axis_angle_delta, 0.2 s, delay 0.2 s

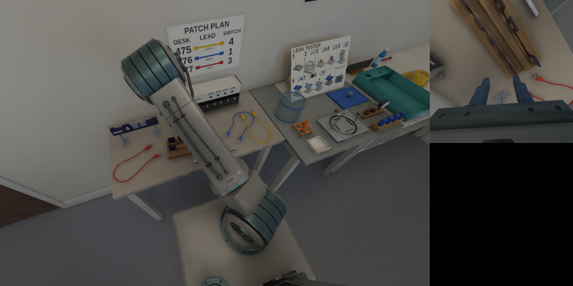R 587 132 136, -10 2 -100, -82 56 9, 44. Base. Camera -8 128 766, 54 -18 -82, -32 -95 0

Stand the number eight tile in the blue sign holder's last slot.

position: -1.4 -5.5 -0.7; rotation: -0.15 0.17 -0.97 32.9
base: 0.0 0.0 0.0
